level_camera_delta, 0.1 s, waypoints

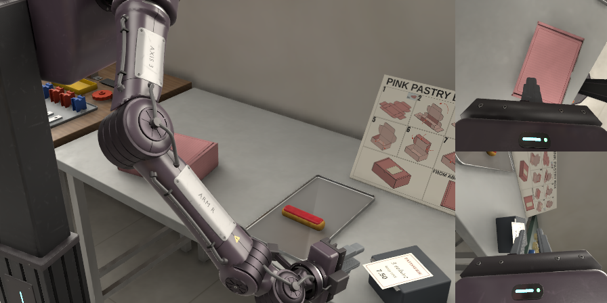R 226 699 855, 74 16 65, 17 -98 6, 24. L -232 676 1509, 40 91 -10, -25 0 -97, 0. Base. Camera 836, -1 48 88, 100 2 0

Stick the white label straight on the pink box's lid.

R502499493500504499500 L499499501501501500502 B500500500
